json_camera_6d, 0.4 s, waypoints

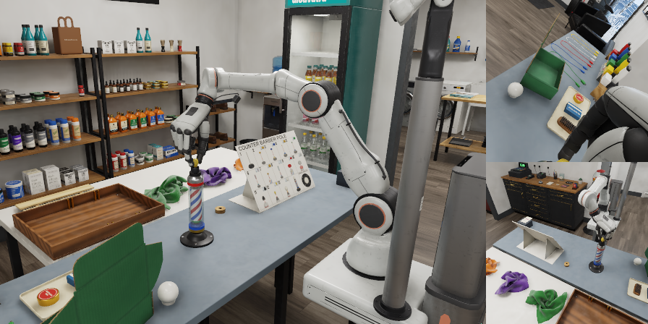R -165 -6 1305, 0 95 31, -60 25 -76, 5, tips 21 46 176, 23 84 178, 9 61 99, -14 57 88, -30 56 79. Base. Camera 714, 1 -95 -32
{"arm": {"position": [-0.165, -0.006, 1.305], "rotation": [0.798, 0.186, -0.574, -0.603, 0.249, -0.758], "gripper": 0.005, "thumb": [0.021, 0.046, 0.176], "index": [0.023, 0.084, 0.178], "middle": [0.009, 0.061, 0.099], "ring": [-0.014, 0.057, 0.088], "little": [-0.030, 0.056, 0.079]}, "base": [0.000, 0.000, 0.000]}

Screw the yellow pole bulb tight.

{"arm": {"position": [-0.165, -0.006, 1.306], "rotation": [0.260, 0.310, -0.914, -0.965, 0.069, -0.251], "gripper": 0.000, "thumb": [0.023, 0.062, 0.171], "index": [0.025, 0.068, 0.173], "middle": [0.009, 0.061, 0.092], "ring": [-0.014, 0.059, 0.081], "little": [-0.030, 0.058, 0.074]}, "base": [0.000, 0.000, 0.000]}
